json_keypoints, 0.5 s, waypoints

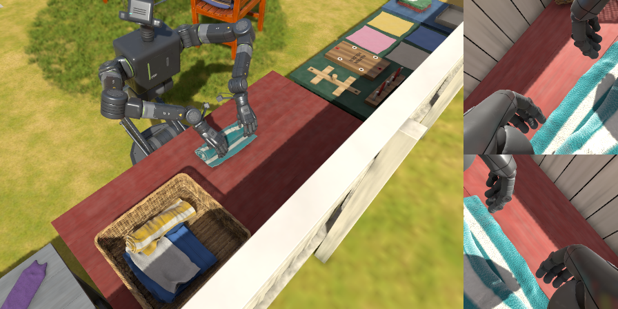R 608 -91 840, -1 0 -100, 94 34 -1, 47, tips 15 15 124, 21 78 126, 4 78 125, -12 78 121, -27 80 109. L 614 83 839, -1 0 -100, -94 34 1, 47, tips 15 -15 124, 21 -78 126, 4 -78 125, -12 -78 121, -27 -80 109. Base. Camera 1262 -702 1951, -41 45 -79, 72 69 2
{"right": {"points": [609.6, -91.0, 960.1, 576.8, -102.4, 840.4, 640.1, -79.4, 839.8], "thumb": [14.9, 15.5, 124.0], "index": [20.9, 77.9, 125.5], "middle": [4.2, 77.8, 125.3], "ring": [-12.3, 77.9, 121.4], "little": [-27.3, 80.4, 108.8]}, "left": {"points": [615.8, 83.1, 959.0, 582.7, 94.9, 839.5, 645.7, 71.8, 838.6], "thumb": [15.1, -15.5, 124.2], "index": [21.0, -77.5, 125.8], "middle": [4.1, -77.7, 125.3], "ring": [-12.4, -78.1, 121.3], "little": [-27.4, -80.3, 108.8]}, "base": [0.0, 0.0, 0.000]}

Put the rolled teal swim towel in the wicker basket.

{"right": {"points": [577.9, -90.9, 983.1, 563.5, -102.6, 859.9, 625.9, -79.6, 868.7], "index": [20.9, 77.8, 125.6], "middle": [4.3, 77.7, 125.3], "ring": [-12.4, 78.2, 121.3], "little": [-28.1, 79.9, 109.3]}, "left": {"points": [584.5, 83.5, 982.3, 569.5, 95.1, 859.1, 632.4, 71.9, 867.7], "index": [21.1, -77.5, 125.8], "middle": [4.1, -78.3, 125.5], "little": [-28.2, -80.0, 109.2]}}
